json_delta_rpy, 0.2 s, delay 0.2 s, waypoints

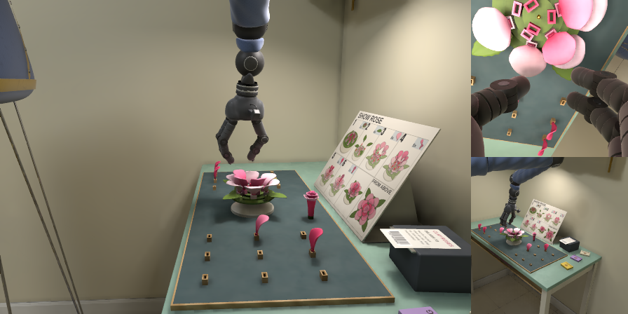R 718 -50 961, -5 18 -98, -100 1 6, 43, tips 0 -34 176, 15 33 179, -15 31 178. Base. Camera 435 -926 1174, 28 93 -23, 96 -29 -2

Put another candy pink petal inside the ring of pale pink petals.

{"arm": {"position": {"x": 26.1, "y": 39.3, "z": -0.1}, "rotation": {"roll": 0.7, "pitch": 0.5, "yaw": -43.3}, "thumb": {"thumb_x": 0.0, "thumb_y": 0.8, "thumb_z": -0.1}, "index": {"index_x": 0.0, "index_y": -0.2, "index_z": 0.0}, "middle": {"middle_x": 0.0, "middle_y": -0.8, "middle_z": -0.4}}}
